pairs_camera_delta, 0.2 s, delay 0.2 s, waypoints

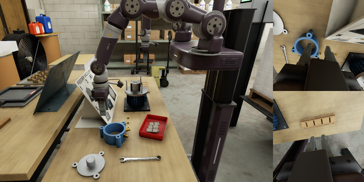R 69 -241 1314, 0 92 40, -3 -40 92, 20. L -158 96 799, 3 92 40, 3 -40 91, 42. Base. Camera 534, -1 -92 -40

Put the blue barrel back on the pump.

R: position x=+0 y=+1 z=-1 rotation rx=+0.1 ry=-0.3 rz=-0.2 | L: position x=-10 y=+30 z=-10 rotation rx=-0.1 ry=+3.5 rz=+2.1 | base forward=+1 left=+0 turn_left=+0.0
